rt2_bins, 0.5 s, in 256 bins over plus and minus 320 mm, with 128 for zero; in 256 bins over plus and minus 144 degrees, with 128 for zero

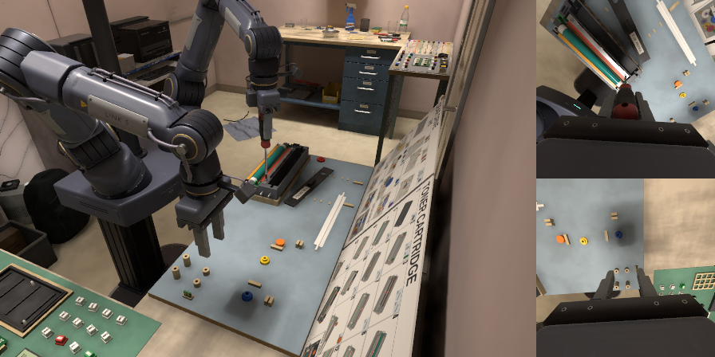R 504 -338 167, 0 0 -100, 1 -100 0, 40. L 447 26 224, 0 -1 -100, 67 -75 0, 33. Base. Camera 818 -738 636, -36 75 -55, 91 42 -2

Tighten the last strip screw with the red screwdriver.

0 128 128 128 128 128 128 162 128 128 126 128 128 174 255 128 128 128
